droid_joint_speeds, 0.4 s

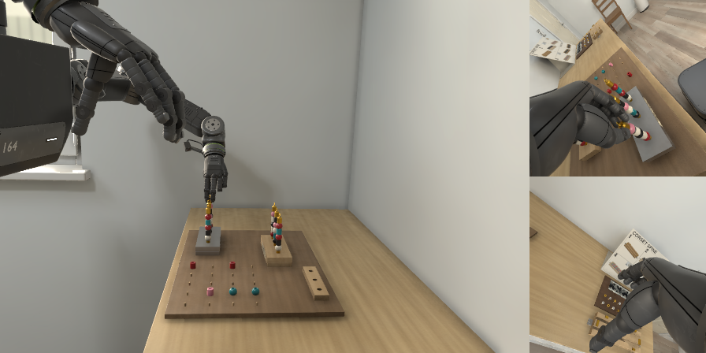R joints 142 81 -117 128 -96 79 -133, 434 -307 378, 0 0 -100, 100 0 0, 81, tips 13 -10 103, 18 89 104, 3 90 105, -11 90 102, -24 88 86. L joints 25 94 -50 105 128 -54 -83, 366 387 130, 0 -1 -100, -26 97 -1, 7, tips 12 -29 105, 20 -48 106, 5 -49 105, -8 -34 55, -18 -32 50. Torso joints 812. Base. Camera 608 -711 416, -8 98 -20, 100 9 3

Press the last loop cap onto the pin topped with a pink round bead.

[0.00, 0.00, 0.00, 0.00, 0.00, 0.00, 0.00, 0.00, 0.000, 0.000, 0.000, 0.000, 0.000, 0.000, 0.000, 0.000, 0.000, 0.000, 0.000, 0.000, 0.000, 0.000, 0.000, 0.00, 0.00, 0.00, 0.00, 0.00, 0.00, 0.00, 1.00, 0.002, -0.011, -0.006, -0.001, 0.002, -0.003, 0.000, -0.002, -0.001, 0.000, 0.000, -0.005, 0.000, -0.002, -0.005, 0.000, 0.000, 0.000, 0.000]
